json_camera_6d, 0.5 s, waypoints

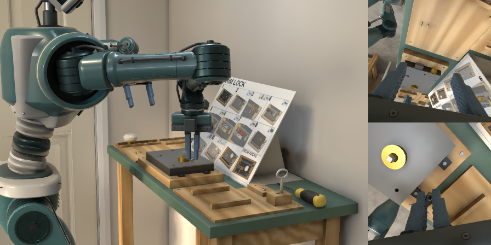R 24 92 1578, 0 98 20, 98 4 -19, 10. L -146 -68 1912, 24 94 -23, 86 -9 51, 69. Base. Camera 477, 0 -98 -20
{"right": {"position": [0.024, 0.092, 1.578], "rotation": [0.191, -0.201, 0.961, 0.982, 0.036, -0.187], "gripper": 0.010}, "left": {"position": [-0.146, -0.068, 1.912], "rotation": [-0.456, 0.321, 0.830, 0.858, -0.090, 0.506], "gripper": 0.069}, "base": [0.000, 0.000, 0.000]}

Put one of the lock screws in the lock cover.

{"right": {"position": [-0.029, 0.096, 1.601], "rotation": [-0.167, -0.202, 0.965, 0.986, -0.025, 0.166], "gripper": 0.000}, "left": {"position": [-0.146, -0.068, 1.912], "rotation": [-0.456, 0.321, 0.830, 0.858, -0.090, 0.506], "gripper": 0.069}, "base": [0.000, 0.000, 0.000]}
